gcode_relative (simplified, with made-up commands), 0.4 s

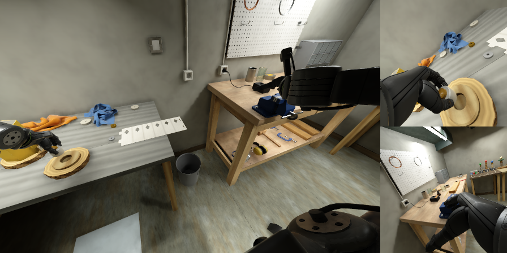R 423 -441 1135, 87 -3 -49, 1 -100 8, 81, tips 13 -10 103, 18 89 104, 3 90 105, -11 90 102, -24 88 86. L 663 338 901, 6 -3 -100, -99 -13 -6, 30, tips 13 -18 104, 18 -59 105, 3 -63 105, -11 -58 102, -23 -58 91. Base. Head -22 38. Camera 132 -33 1294, 72 -30 -62, -38 -92 0

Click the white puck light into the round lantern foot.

T2 G91 G1 X-0.1 Y-0.1 Z-8.9 A0.0 B0.0 C0.0 S15.2
